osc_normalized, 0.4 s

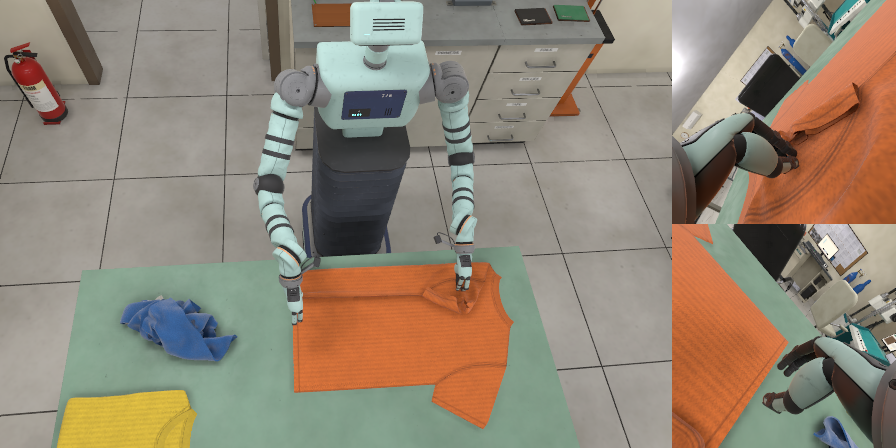R 631 -269 923, 0 0 -100, 100 -1 0, 35, tips 12 16 104, 18 64 105, 3 64 105. L 565 256 846, 37 0 -93, -93 0 -37, 0, tips 13 -32 104, 18 -43 106, 4 -43 105. Base. Camera 1106 -287 2289, -48 10 -87, 10 99 6

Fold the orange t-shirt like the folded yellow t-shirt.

[0.000, 0.000, 0.000, 0.000, 0.000, 0.000, 0.12, 0.000, 0.000, 0.000, 0.000, 0.000, 0.000, 0.000, 0.000, 0.000, 0.111, -0.017, -0.021, 0.000, 0.000, 0.000, 1.00, 0.012, -0.128, -0.060, -0.012, 0.098, -0.049, 0.000, 0.049, -0.025, 0.000, 0.000, 0.000]
